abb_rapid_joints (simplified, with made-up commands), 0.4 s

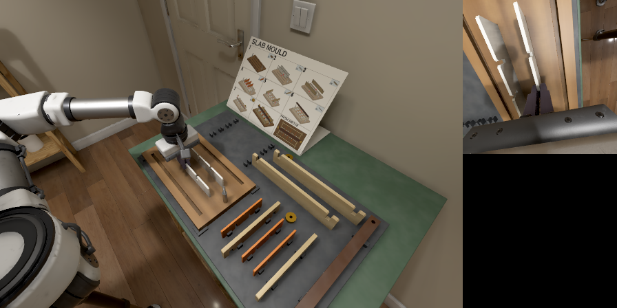R joints -97 103 87 128 79 84 59, 560 201 73, 1 2 -100, -100 0 -1, 4. Torso joints 602. Base. Camera 412 -240 596, 40 53 -74, 77 -64 -4
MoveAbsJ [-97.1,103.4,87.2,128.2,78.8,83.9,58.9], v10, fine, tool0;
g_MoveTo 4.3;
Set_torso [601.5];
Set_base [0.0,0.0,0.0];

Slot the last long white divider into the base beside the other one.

MoveAbsJ [-97.2,102.9,87.7,128.1,79.1,83.5,59.3], v10, fine, tool0;
g_MoveTo 0.3;
